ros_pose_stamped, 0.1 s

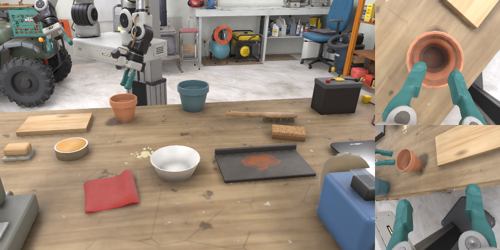R 329 17 252, 20 69 -70, 74 -57 -35, 72. L 276 340 143, 38 -14 -91, -36 -93 0, 30. Camera 999 1201 498, -71 -56 -43, -62 79 0
right_pose: {position: {x: 0.3291, y: 0.0166, z: 0.2523}, orientation: {x: -0.852, y: -0.351, z: -0.240, w: 0.304}}
right_gripper: {position: 0.0720}
left_pose: {position: {x: 0.2756, y: 0.3397, z: 0.1429}, orientation: {x: 0.962, y: -0.179, z: 0.204, w: 0.037}}
left_gripper: {position: 0.0302}

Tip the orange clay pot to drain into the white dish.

right_pose: {position: {x: 0.3294, y: 0.0167, z: 0.2518}, orientation: {x: -0.852, y: -0.351, z: -0.240, w: 0.304}}
left_pose: {position: {x: 0.2765, y: 0.3398, z: 0.1391}, orientation: {x: 0.962, y: -0.180, z: 0.204, w: 0.037}}
